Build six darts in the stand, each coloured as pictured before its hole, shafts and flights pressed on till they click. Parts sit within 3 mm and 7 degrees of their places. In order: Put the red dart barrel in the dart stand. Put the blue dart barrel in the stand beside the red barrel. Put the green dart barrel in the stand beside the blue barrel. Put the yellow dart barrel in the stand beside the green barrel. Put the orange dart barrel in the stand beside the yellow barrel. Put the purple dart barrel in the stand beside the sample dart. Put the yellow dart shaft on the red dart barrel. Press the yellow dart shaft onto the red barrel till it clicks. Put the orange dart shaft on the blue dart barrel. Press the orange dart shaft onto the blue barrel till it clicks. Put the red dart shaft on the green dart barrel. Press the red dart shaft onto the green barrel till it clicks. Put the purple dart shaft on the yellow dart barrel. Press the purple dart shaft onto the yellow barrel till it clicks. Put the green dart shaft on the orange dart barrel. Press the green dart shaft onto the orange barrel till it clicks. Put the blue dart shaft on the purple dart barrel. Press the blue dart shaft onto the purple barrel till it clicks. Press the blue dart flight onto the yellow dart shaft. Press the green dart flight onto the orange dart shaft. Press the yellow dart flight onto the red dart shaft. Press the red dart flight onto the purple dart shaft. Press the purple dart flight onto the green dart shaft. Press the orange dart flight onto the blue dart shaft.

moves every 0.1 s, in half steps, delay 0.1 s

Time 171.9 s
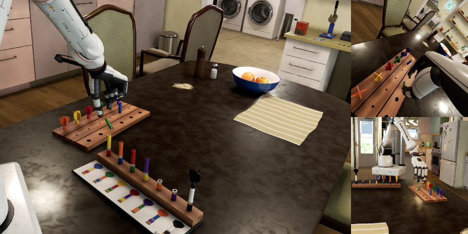C526 R445637534507600497533500594025t521534677i522599678m509562605r486557594l470556585e415509423

R490498501492498475500
R486500502491496468500
R483502505489494467500
R483502505488496465500
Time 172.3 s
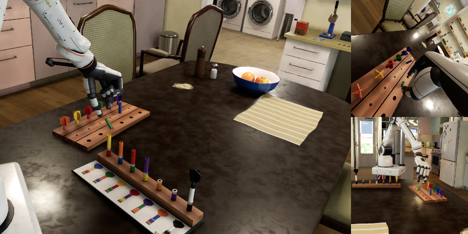C526 R444637534523597492531501595025t521534677i522599678m509562605r486557594l470556585e411510425

R484502503490496464500
R483502505490494464500
R483504502490494464500
R483506502491496465500
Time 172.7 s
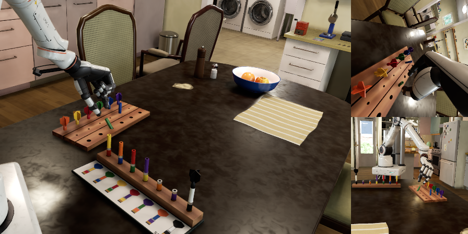C526 R442637535548587485528501596025t521534677i522599678m509562605r486557594l470556585e405513431

R484506500491496468500
R487508501491496471500
R490512501493498477500
R492516499497498484500
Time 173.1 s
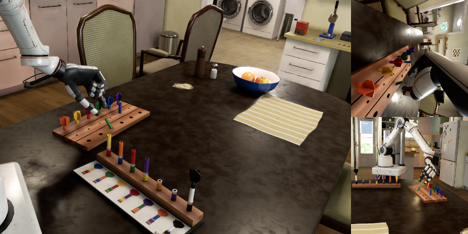C526 R440638536567572482525501597025t521534677i522599678m509562605r486557594l470556585e399519438

R496516498498498491500
R500512497
hold
R500502497
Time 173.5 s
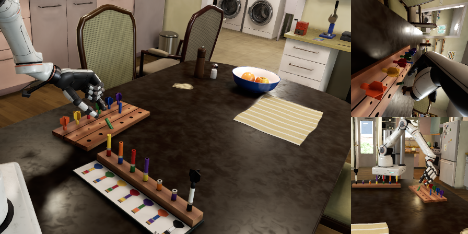C526 R439641536573566481524501597025t521534677i522599678m509562605r486557594l470556585e397522441

hold
hold
hold
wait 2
R513508497498500501500t500506500i500495500
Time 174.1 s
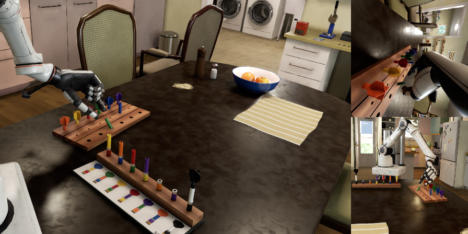C526 R439642536573566481524501597025t521534677i522599678m509562605r486557594l470556585e397522442

R526518496497500503500
R532524494
R530524492t500505500i500495500
R522520492t500504500i500495500
